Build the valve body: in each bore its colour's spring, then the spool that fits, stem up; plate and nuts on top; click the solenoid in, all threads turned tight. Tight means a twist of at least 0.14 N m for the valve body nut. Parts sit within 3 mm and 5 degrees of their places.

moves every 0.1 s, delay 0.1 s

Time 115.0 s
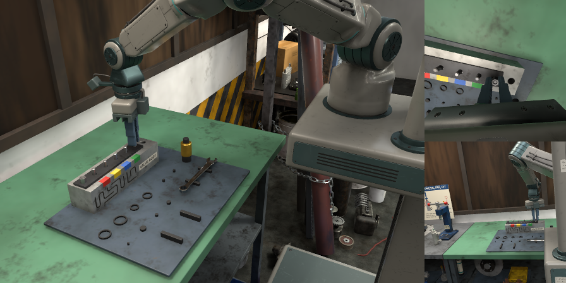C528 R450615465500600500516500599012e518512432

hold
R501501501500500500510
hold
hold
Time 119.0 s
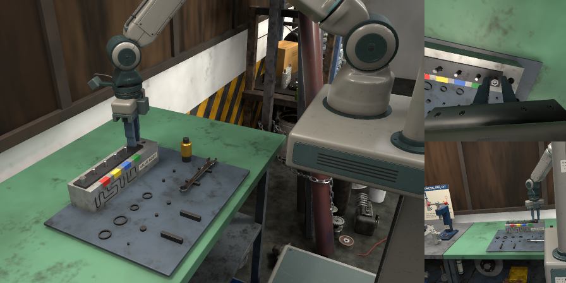C528 R450615466500600500516500599022e515500492

R500500501500500500478
hold
hold
hold
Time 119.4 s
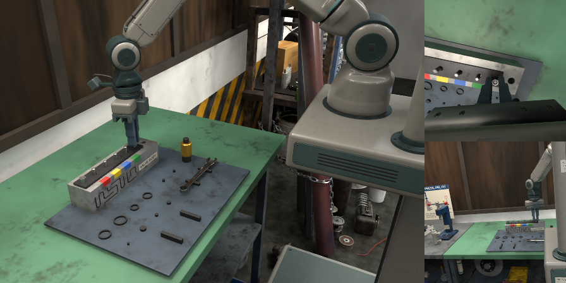C528 R450615466501600500516500599012e514500492

R501501501500513500500
R501501501500535500500
R501501501500551500500
R501501501501557500500
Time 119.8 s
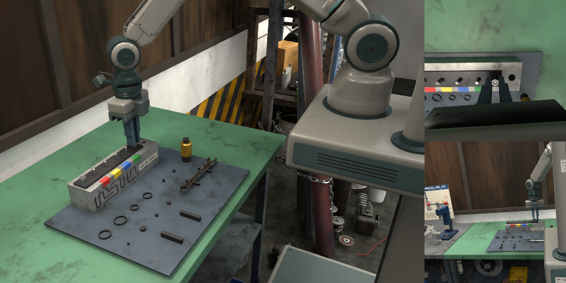C528 R450615466500600500547500588012e515499490

R501501501501557500500
R501501501501557500500
R501501501501557500500
R501501501501557499500
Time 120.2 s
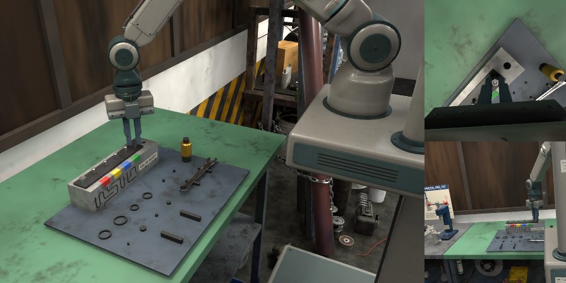C528 R450615466500600500597500524012e515497482

R501501501501557499500e497504467
R501501501501557500500
R501501501501557500500
R501501501501557500500
